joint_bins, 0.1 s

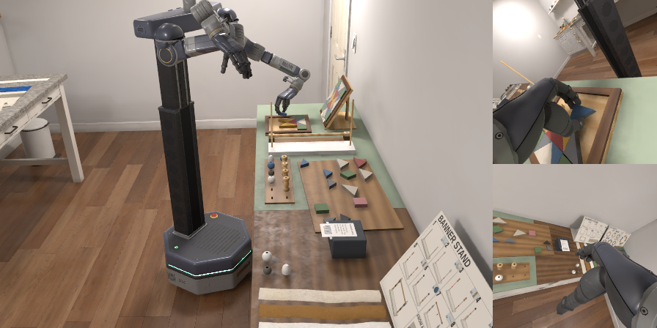R joints -8 107 63 75 -64 -101 -55, 544 -403 538, 3 0 -100, 100 -9 3, 96, tips 15 -12 123, 21 106 124, 4 106 125, -13 107 122, -28 104 102. L joints 85 59 -102 51 109 -100 -137, 276 414 64, -7 -27 -96, 25 93 -28, 23, tips 15 -27 124, 24 -66 125, 6 -66 125, -10 -43 56, -22 -41 51. Torso joints 759. Base. Camera 1464 -1752 1009, -49 74 -46, 84 53 -4

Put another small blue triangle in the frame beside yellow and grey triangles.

128 128 128 128 128 128 128 255 128 128 128 128 128 128 128 128 128 128 128 128 128 128 128 127 126 128 124 126 130 125 22 128 128 128 128 128 128 128 128 128 128 128 128 128 128 128 128 128 128 128
